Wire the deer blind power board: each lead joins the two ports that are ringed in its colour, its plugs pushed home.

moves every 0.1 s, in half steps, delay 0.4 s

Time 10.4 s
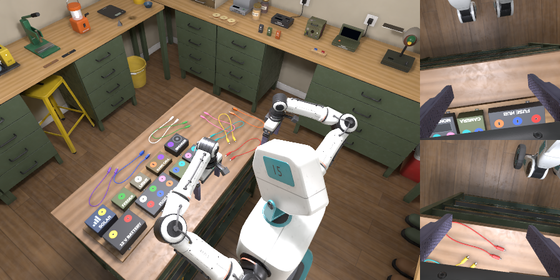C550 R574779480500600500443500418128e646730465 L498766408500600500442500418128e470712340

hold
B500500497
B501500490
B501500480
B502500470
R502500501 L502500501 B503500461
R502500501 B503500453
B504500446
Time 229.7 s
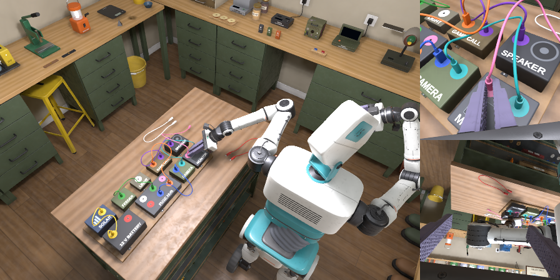C550 R644736473428561533459500409128e713756413 L472815487427567490486499599011e592745503

L500502500501500498517
L500496500
hold
hold
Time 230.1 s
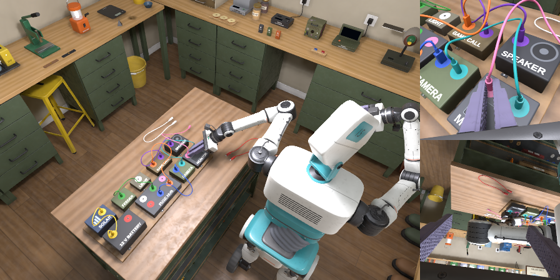C550 R644736473428561533459500409128e713756413 L472815487425565490486499599011e593747502

hold
hold
hold
hold
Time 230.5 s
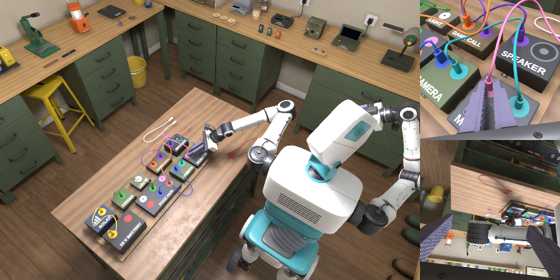C550 R643736473428562532459500409128e713756413 L472815487425566491486498599011e593746502

L504500502
L514484508497500501500
L526462516496500498500
L533436519500500489500
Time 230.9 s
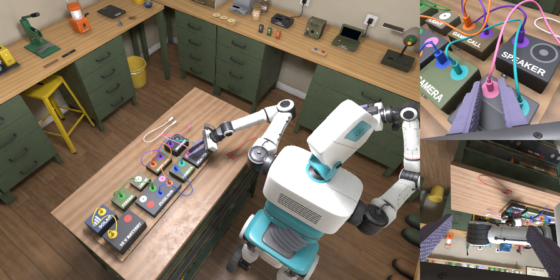C550 R644736473428561532459500409128e713756413 L472814487425566491486498599028e593746502

L535416516503496479500
L524408515504494467500
L510410522505492454500
L494412524508488449500
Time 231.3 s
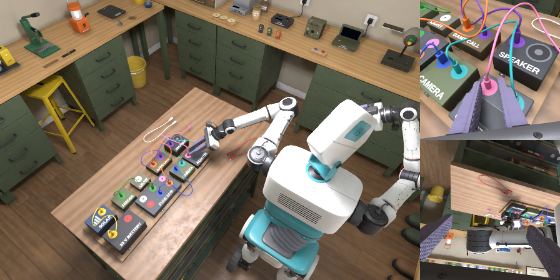C550 R644736473428562532459500409128e713756413 L475810489426566490486500599028e595738499

L484410526510486450500
L477410531511486452500
L471414540512484455500
L465428554513482456500
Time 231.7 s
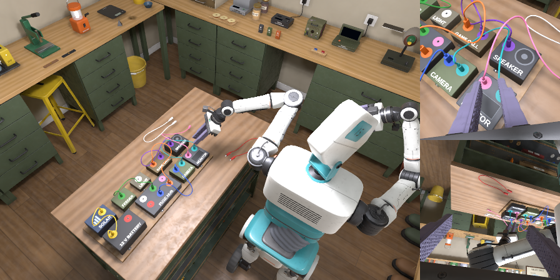C550 R644736473428561532459500409128e713756413 L481791493445583490482500598028e591721495

L460450570514482458500
L460494583517480462500
L464534589518476464500
L469562587519474467500
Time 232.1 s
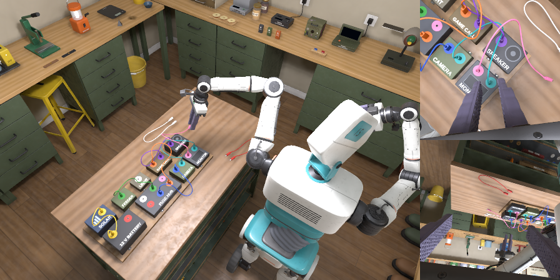C550 R644736473428561533459500409128e713756413 L476770500480598493470500595028e564704495

L476578581520472470500
L483584576520470474500
L489588574521468479500e447542496
L495590570521464483500
